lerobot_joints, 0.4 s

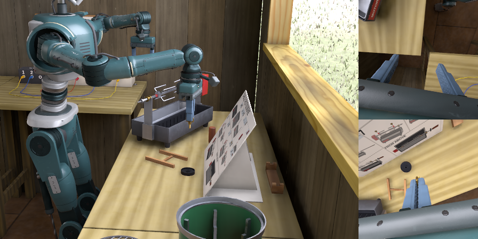R joints 82 49 -70 68 -100 100 32, 555 -389 234, 0 0 -100, -27 -96 0, 4. L joints 133 92 -121 130 -83 100 119, 304 370 264, 0 0 -100, -99 17 0, 76. Torso joints 494. Base. Camera 583 -1866 705, -4 95 -31, 100 5 2
{"right_j1.pos": 81.5, "right_j2.pos": 49.4, "right_j3.pos": -70.4, "right_j4.pos": 67.5, "right_j5.pos": -100.5, "right_j6.pos": 99.8, "right_j7.pos": 31.7, "right_grip.pos": 3, "left_j1.pos": 133.1, "left_j2.pos": 91.9, "left_j3.pos": -120.7, "left_j4.pos": 129.8, "left_j5.pos": -83.0, "left_j6.pos": 100.5, "left_j7.pos": 119.2, "left_grip.pos": 69, "t1.pos": 493.8, "forward.pos": 0.0, "left.pos": 0.0, "turn_left.pos": 0.0}

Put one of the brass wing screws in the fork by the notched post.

{"right_j1.pos": 87.5, "right_j2.pos": 48.4, "right_j3.pos": -71.6, "right_j4.pos": 79.7, "right_j5.pos": -94.9, "right_j6.pos": 106.4, "right_j7.pos": 29.3, "right_grip.pos": 0, "left_j1.pos": 133.3, "left_j2.pos": 91.8, "left_j3.pos": -120.5, "left_j4.pos": 129.7, "left_j5.pos": -82.7, "left_j6.pos": 100.8, "left_j7.pos": 119.3, "left_grip.pos": 69, "t1.pos": 491.5, "forward.pos": 0.1, "left.pos": 0.0, "turn_left.pos": 0.0}
